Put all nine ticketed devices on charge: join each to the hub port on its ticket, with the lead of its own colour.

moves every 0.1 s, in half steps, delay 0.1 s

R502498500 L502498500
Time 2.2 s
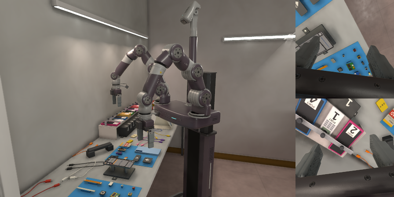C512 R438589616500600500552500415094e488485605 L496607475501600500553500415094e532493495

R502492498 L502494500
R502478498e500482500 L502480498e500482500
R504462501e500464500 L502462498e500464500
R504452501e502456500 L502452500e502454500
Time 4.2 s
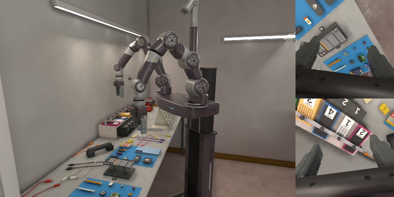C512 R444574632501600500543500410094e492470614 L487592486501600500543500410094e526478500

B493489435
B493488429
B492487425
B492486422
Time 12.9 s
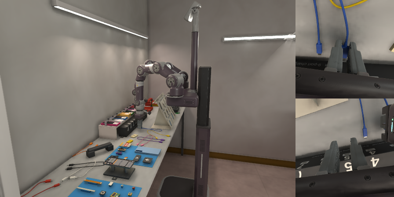C512 R485630670523597492466500406025e504512677 L481646641500600500461500408014e492522635

R501514439 L498482426
R500526451e496514479 L499496436e488496452
R499532465e495514485 L499498457e498498463
R498530479501500504500e494524482 L501496476
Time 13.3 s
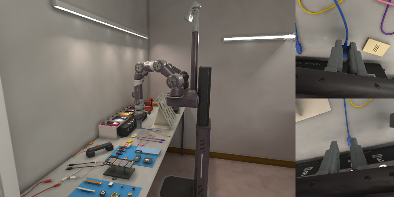C512 R485634658523597492466500406025e503515668 L480643626500600500461500408014e488516624

R496524489503502515500
R499514496504500517500
R500502498
hold
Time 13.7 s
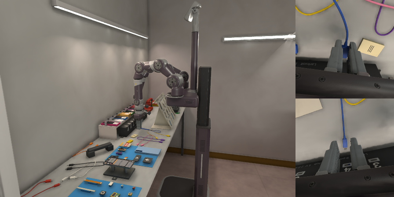C512 R484638655515599495466500406025e503518665 L480642624500600500461500408014e488516621

L502498500
hold
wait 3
R503500503
hold
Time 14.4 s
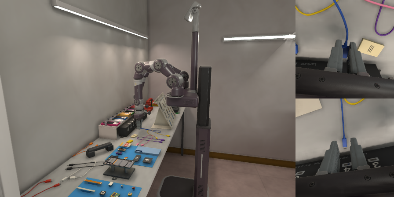C512 R484638655515599495466500406025e503518664 L480642624500600500461500408014e488516621

hold
hold
R499518504507508516500 Le507502495
R495538505512514529500 Le507502495
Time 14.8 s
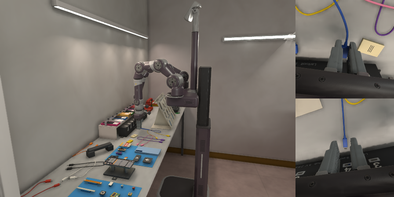C512 R484639656513599495466500406025e503518665 L480642624500600500461500408014e488516621

R498546502507514522500 Le507502495
R502546500502512509500 Le507502495
R502542500502508502500 Le507502495
R500534500 Le507502495
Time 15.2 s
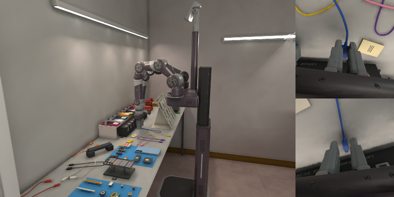C512 R483649657501600500456500410025e503524662 L480642624500600500461500408014e488516621

R502522500 Le507502495
R502512500 Le507502495
Le507502495
Le507502495
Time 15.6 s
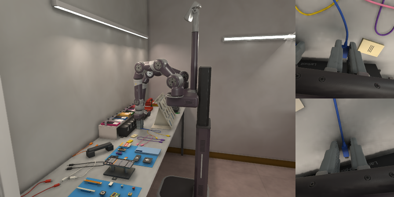C512 R483654657501600500456500410025e502529661 L480642624500600500461500408014e488516621

Le507502495
Le507502495
Le507502495
Le507502495
R502500500500500500476 Le507502495
Le507502495
Le507502495
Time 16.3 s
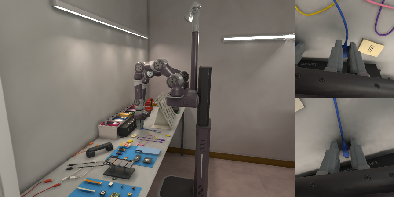C512 R483654657500600500456500410019e502529661 L480642624500600500461500408014e488516621

Le507502495
R502496500 Le510502494
R502474498 L500498500501500504500
R502446500498500498500 L500498500504500509500
R506428511492500482500
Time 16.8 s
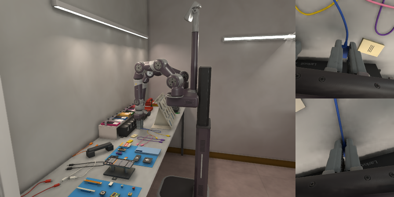C512 R483652657500600500456500410010e502527661 L480642624499600500461500408014e488516621

R511422525483500466500 L501496506
R515444552482496468500 L501494535500496502500
R521470582490492479500 L500492566500490500500
R525472593496488489500 L501484590500484500500
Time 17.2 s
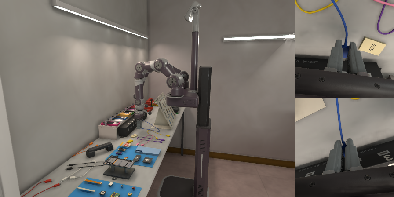C512 R485637662518598491457500410010e502517671 L480642627496600502462500408014e490515623

R524460589501486496500 L502480605498484498500
R520450578502486498500 L504484603494490489500
R517450565502486498500 L504494593492496482500
R513460546500490498500 L500510566498500498500
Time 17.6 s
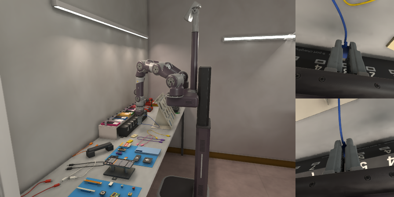C512 R489630681522597491465499406010e504510684 L480639648500600500471500404014e492514638

R510474529500494498500 L499522534507500514500
R505486513502496500500 L497516514507500516500
R503494503
hold
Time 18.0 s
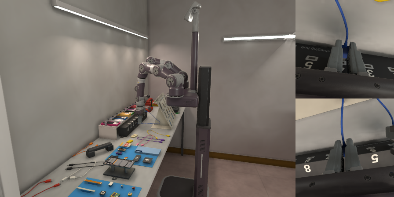C512 R491624688523597492471500404010e507505689 L479642657496600501472500404014e495518644

hold
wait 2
R500498498
L503498497
hold
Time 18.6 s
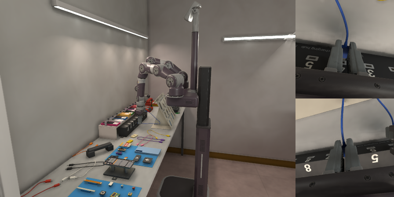C512 R491624688523597493471500404010e507505689 L479642657496600501472500404014e496518644

hold
hold
L498500500
L494500501
L485498503
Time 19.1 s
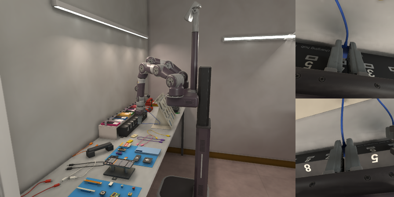C512 R491624688523597493471500404010e507505688 L479642657496600501472500404014e495518644

L480498506
L487498505
L489498502
hold
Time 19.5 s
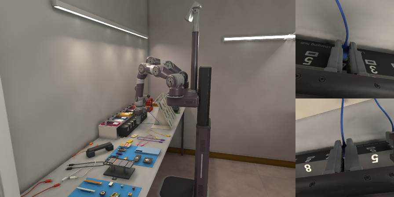C512 R491624688523597493471500404010e507505688 L476642658496600501472500404014e494519644

hold
L485498503
L474498507
L470498508
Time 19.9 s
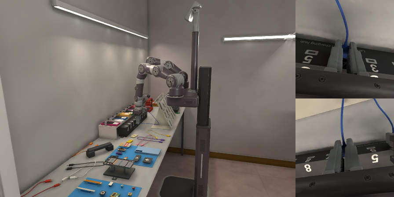C512 R491623688523597493471500404010e507505689 L476642658497600500471499404014e494519644

L461500510
L461500510
L463500510
L481500504
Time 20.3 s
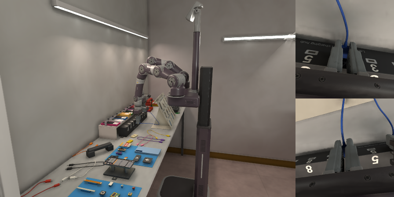C512 R492623688522597493471500404010e507505689 L476642658499600499472499404014e493520643

L498500500
L500500498
L500498498
hold
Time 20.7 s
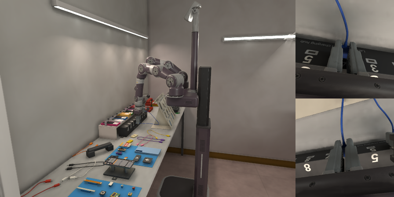C512 R490624688523597493471500404010e507505689 L476642658496600501472500404014e494519644

R503498497500500500500
hold
L500498498500500500510
hold
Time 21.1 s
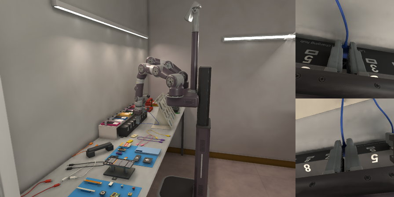C512 R490624688523597493471500404010e507505688 L476642658496600501472500404014e494519644

hold
hold
L503496497498500498500
L506478493493500478500
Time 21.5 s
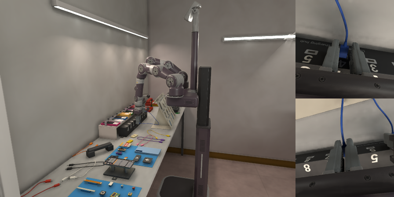C512 R490624688523597493471500404010e507505688 L476642658497600501472500404024e494519643

L514456493485500454500
L518434492489500455500
L516414483495500476500
L517412467503500507500
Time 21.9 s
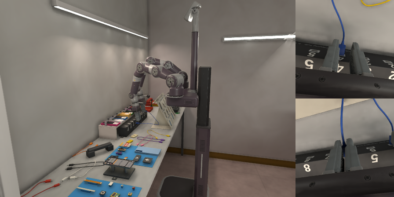C512 R490624688523597493471500404010e507505688 L478631656522597494472500404024e491516640

L521428443510500537500
R500496492 L526454436510490541500
R494494482 L529480443506474522500
R484492472501500504500 L522500454501460506500
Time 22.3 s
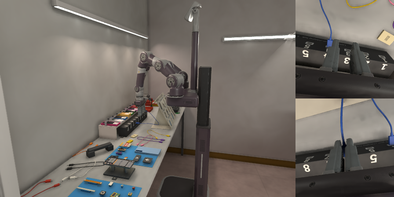C512 R490623687523597493471500404010e507505688 L483619646501600500477500403024e498496633

R478486460502500509500 L517508461500452500500
R475478454503500513500 L518510465500448498500
R478472450504500517500 L519510467498448500500
R480470449506500520500 L519512467498448502500
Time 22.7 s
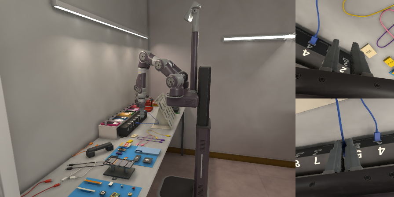C512 R485620678516599495471500404010e508502682 L486621637501600501514500401024e498495630

R479470448504500519500 L519514469500448502500
R478474450502500517500 L517514471500450500500
R479476448503500513500 L517516469500450498500e486514489
R481480447502500509500 L517516469500448500500e482516490
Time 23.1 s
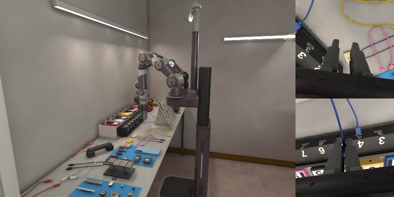C512 R480614667503600499471500404010e512496673 L490624631500600500551500414024e496497628

R479484444 L517516471500448500500e483516492
R479492444 L517516471500448500500e484518490
R479500444 L519516471500448500500e484520490
R477508448 L517516471500448500500e482520488
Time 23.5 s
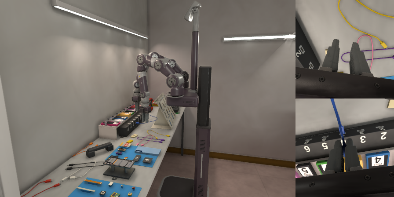C512 R475612655500600500471500404010e513496665 L493628624501600500580500440024e492501626

R476518452 L517518469500448502500e482524488
R475526456 L515518470500448502500e480524488
R476530460 L515516470500448500500
R475534466 L516518473500448500500
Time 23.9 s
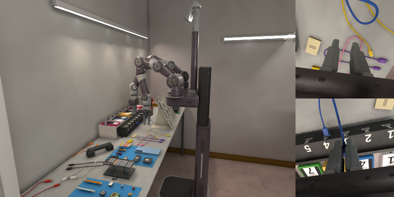C512 R469617645501600500471500404010e510503659 L497632618500600500597500476024e488505624

R477536475 L516518475500450500500
R477530483 L516518475500452500500
R477524491 L515516479500454502500
R482518498 L512512482500462502500
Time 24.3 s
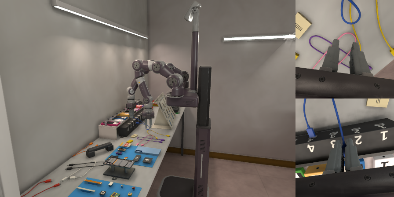C512 R464624639501600500471500404010e507513655 L500636612500600501599499514024e484511620

R487512501 L509508488498474500500
R493504503 L508504493498486500500
L505500497
R502498502
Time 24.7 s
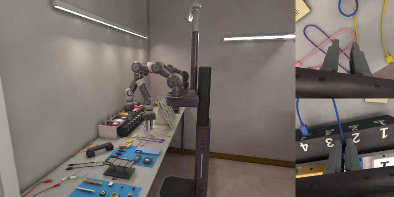C512 R461626639500600500471500404010e505517655 L501638609500600500595500531024e482514618

L502498500500500500500
hold
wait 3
R503498503 L503498505
hold
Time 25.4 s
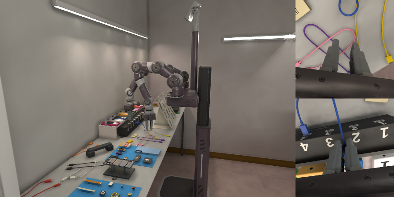C512 R461626639500600500471500404010e505517655 L501638609500600500595500531024e482515617

hold
hold
R500498502
R495498505
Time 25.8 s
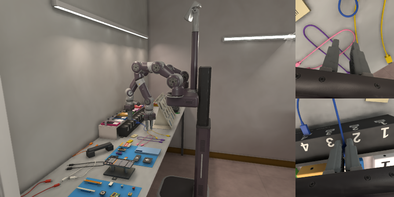C512 R461626640500600500471500404010e505517655 L501638610500600500595500531024e482514618

R486498509
R479498510
R485498505
R493498503
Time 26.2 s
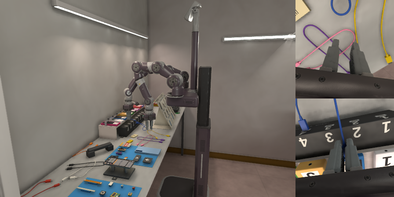C512 R458626641501600500471500404010e504519656 L501638610500600500595500531024e482514618

hold
hold
R493498503
R491498502
R489498504
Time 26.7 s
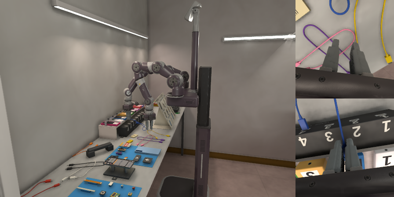C512 R458626641501600500471500404010e504520656 L501638610500600500595500531024e482514618

hold
R496498501
R500498500
R502496498
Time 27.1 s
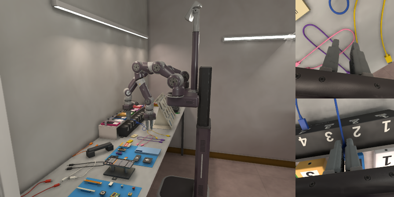C512 R458626641501600500471500404010e504520657 L501638610500600500595500531024e482514618

hold
hold
R502496500
R502496500500500500515
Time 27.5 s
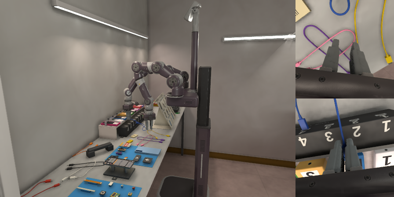C512 R458626641501600500471500404010e504519656 L501638610500600500595500531024e482514618

hold
hold
hold
R504496501500498502500
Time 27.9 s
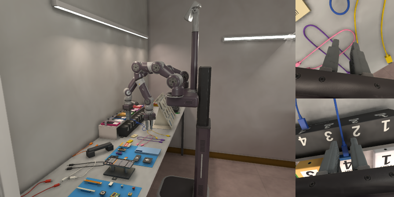C512 R458626641501600500471500404025e504519656 L501638610500600500595500531024e482514618

R508478500500492502500
R513460497500484500500
R513452497500468500500
R511454498500454500500
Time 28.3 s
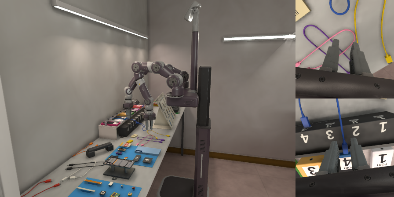C512 R459622640500600500477500403025e505515656 L501638610500600500595500531024e482514618

R518462500502448500500
R531472501502448498500
R539480500500448498500
R543488501500448500500
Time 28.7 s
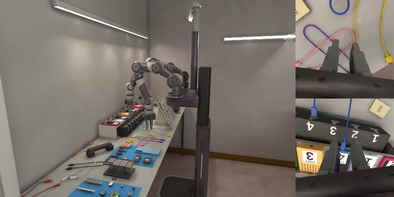C512 R463614640500600500514500401025e509507656 L501638610500600500595500531024e482514618

R545494502500448500500
R545496502500448500500
R542496505500448498500
R537496508500446498500
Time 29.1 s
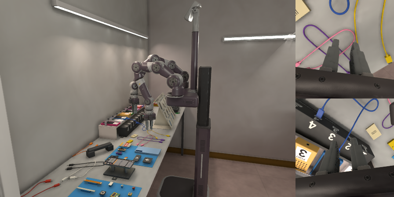C512 R472613640500600500551500414025e513501656 L501638610500600500595500531024e482514618

R530498513500446500500
R527498518500448500500
R527498524500448500500
R530498531500448500500
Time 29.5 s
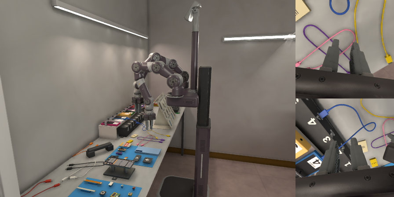C512 R478612643500600500581500441025e515497657 L501638610500600500595500531024e482514618

R544496534502448500500
R560496534502448500500 L502498500
R575496524500448500500
R585496512500448498500
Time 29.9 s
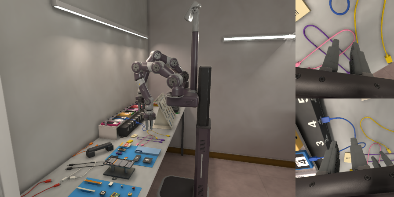C512 R488612650500600500597500477025e518492660 L501638610500600500595500531024e482514618

R587494494502448498500
R582494479500446500500
R567496465500446500500
R551496462500448498500
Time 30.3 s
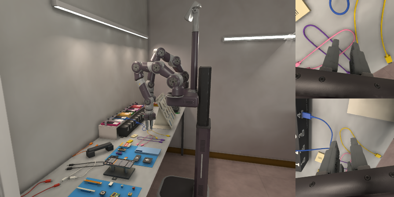C512 R505611649499600500598501517025e526487658 L501638610500600500595500531024e482514618

R539494463500448498500
R530494468500448500500
R524494475500448500500
R526494483500448498500
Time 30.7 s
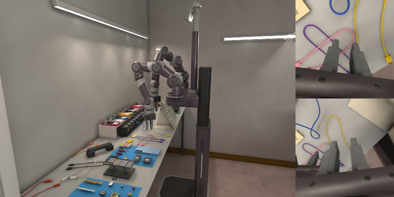C512 R514610641499600501584500554025e531486651 L501638610500600500595500531024e482514618

R529496490498452500500
R530496492498458500500
R525496497500468500500
R519496498500478500500
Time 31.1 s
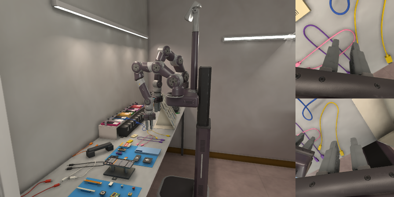C512 R520609639500600500559500581025e534484649 L501638610500600500595500531024e482514618

R510498500
R504498501500498500500
hold
hold
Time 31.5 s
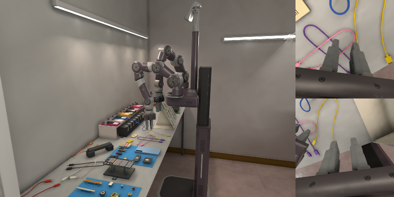C512 R522609638500600500550500586025e536484648 L501638610500600500595500531024e482514618

B499500500
B491503500
B477508500
B464513500
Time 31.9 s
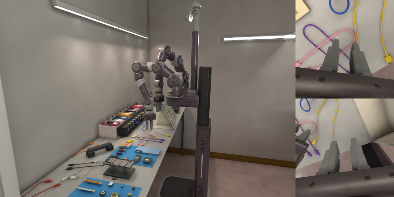C512 R522609638500600500550500586025e537484648 L502638609500600500595500531024e484514617

B455515501
B453516501
B459514500
B472510500
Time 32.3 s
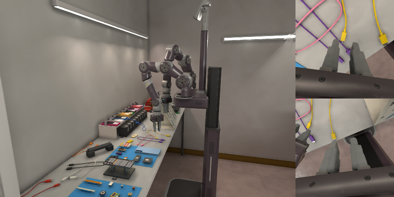C512 R539609626500600500550500586025e553484636 L519638597500600500595500531024e499514606

B488504500
hold
hold
hold
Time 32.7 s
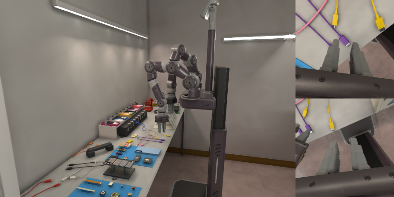C512 R545609621500600501550500586025e558484632 L524638593500600500595500531024e505514601

hold
hold
hold
hold
